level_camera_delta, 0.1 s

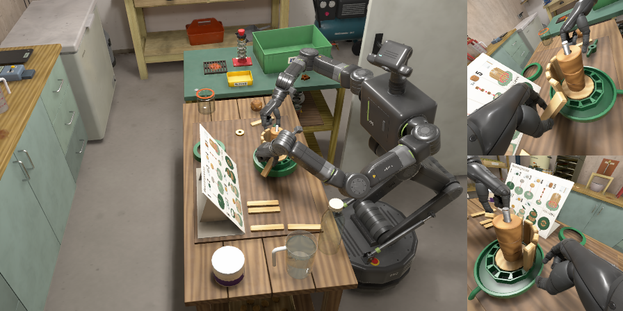R 133 1159 1500, 15 91 -39, -93 -1 -37, 16, tips 15 25 125, 16 70 126, 6 43 74, -10 40 66, -21 39 60. L 109 1149 1272, 12 99 11, 69 0 -72, 9, tips 15 -30 124, 15 -64 126, 7 -44 65, -10 -41 58, -21 -40 53. Base. Camera 1286, -2 66 75, 100 4 0

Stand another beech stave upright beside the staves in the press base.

R500500500500500500499t500500500i500500500m500500500r500500500l500499500 L507486506511487490491t500491498i501509498m500500500r500500500l500500500 B500500500
